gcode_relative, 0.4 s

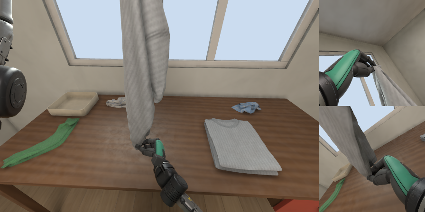R 449 103 964, 41 86 -31, 91 -40 9, 0, tips 16 37 125, 21 51 126, 5 50 126, -12 47 121, -28 49 109. L 528 77 1604, 26 -92 -30, -8 29 -95, 0, tips 14 -48 123, 23 -56 127, 3 -45 124, -13 -47 122, -28 -49 109. Base. Head 3 33. Camera 110 5 1403, 81 4 -58, 5 -100 0

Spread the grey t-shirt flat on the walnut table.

T1 G91 G1 X-4.1 Y-16.3 Z15.0 A-2.5 B-0.1 C1.0 S0.0
T2 G91 G1 X0.2 Y11.4 Z-3.9 A1.0 B0.0 C1.0 S0.0
